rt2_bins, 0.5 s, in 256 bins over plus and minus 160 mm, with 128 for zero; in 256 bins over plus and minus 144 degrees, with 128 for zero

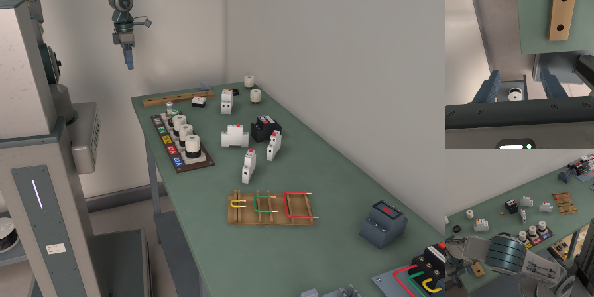R 400 -240 937, 0 1 -100, -99 -15 -1, 62. Base. Camera -997 -292 1378, 83 -19 -52, -22 -98 0

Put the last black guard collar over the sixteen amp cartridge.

0 123 95 128 128 128 128 110 128 128 128
